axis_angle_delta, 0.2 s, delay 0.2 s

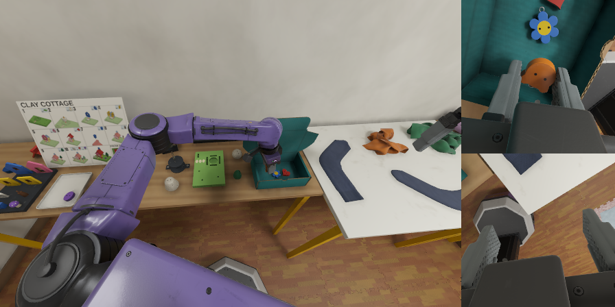R 521 -388 1131, 0 0 -100, 0 -100 0, 94. L 532 -8 882, 11 -17 -98, -84 -55 0, 37. Base. Head 18 49. Camera 123 24 1404, 62 21 -76, 32 -95 0

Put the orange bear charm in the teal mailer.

right position: 0.0 0.0 0.0
left position: 0.0 0.0 -6.0; rotation: -0.36 0.93 -0.06 0.1; gripper: 4.9
base: 0.0 0.0 0.0
